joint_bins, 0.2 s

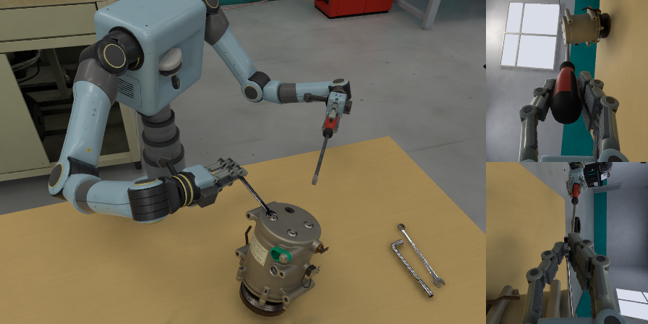R joints 39 55 84 122 -88 37, 538 -367 232, 29 91 -29, 21 23 95, 5. L joints 44 1 73 93 -79 18, 633 23 155, 17 -98 10, 2 -10 -99, 30. Torso joints 271. Camera 851 -938 824, -35 67 -65, 88 47 1

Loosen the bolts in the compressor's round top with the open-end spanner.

116 134 142 128 152 129 0 128 128 128 128 128 128 2 128
